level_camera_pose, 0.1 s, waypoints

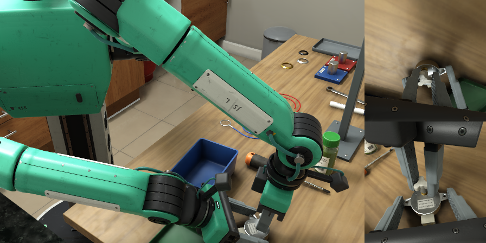R 138 621 516, 85 52 12, 14 0 -99, 73. L 155 598 516, -15 99 7, -38 0 -92, 22. Camera 641, -1 58 82, 100 1 0
R535655379585552512514500401073 L539650379485599507462500408022

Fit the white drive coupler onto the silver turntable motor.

R535655379585552511514500401065 L539651379484598506462500407013
